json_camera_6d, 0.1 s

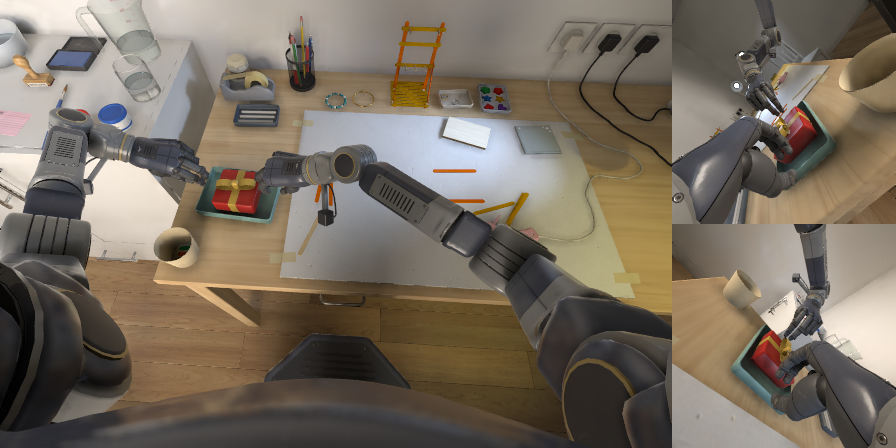R -139 -81 718, -31 17 94, -94 -19 -27, 19, tips 15 30 125, 23 64 125, 6 64 125, -10 40 66, -22 39 60. L -334 -106 731, 37 26 89, -92 -4 39, 20, tips 15 -29 124, 23 -64 125, 6 -64 125, -10 -40 66, -22 -39 59. Camera 653, 0 -46 -89
{"right": {"position": [-0.139, -0.081, 0.718], "rotation": [-0.134, 0.966, -0.223, -0.943, -0.194, -0.272], "gripper": 0.019, "thumb": [0.015, 0.030, 0.125], "index": [0.023, 0.064, 0.125], "middle": [0.006, 0.064, 0.125], "ring": [-0.010, 0.040, 0.066], "little": [-0.022, 0.039, 0.060]}, "left": {"position": [-0.334, -0.106, 0.731], "rotation": [-0.137, 0.964, -0.228, -0.918, -0.038, 0.394], "gripper": 0.020, "thumb": [0.015, -0.029, 0.124], "index": [0.023, -0.064, 0.125], "middle": [0.006, -0.064, 0.125], "ring": [-0.010, -0.040, 0.066], "little": [-0.022, -0.039, 0.059]}}

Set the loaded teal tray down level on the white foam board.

{"right": {"position": [-0.141, -0.071, 0.739], "rotation": [-0.135, 0.965, -0.223, -0.943, -0.194, -0.271], "gripper": 0.015, "thumb": [0.015, 0.033, 0.125], "index": [0.023, 0.061, 0.125], "middle": [0.006, 0.060, 0.125], "ring": [-0.010, 0.040, 0.066], "little": [-0.021, 0.039, 0.060]}, "left": {"position": [-0.332, -0.096, 0.752], "rotation": [-0.141, 0.963, -0.229, -0.919, -0.041, 0.391], "gripper": 0.015, "thumb": [0.015, -0.033, 0.124], "index": [0.023, -0.060, 0.125], "middle": [0.006, -0.061, 0.125], "ring": [-0.010, -0.040, 0.066], "little": [-0.021, -0.039, 0.060]}}
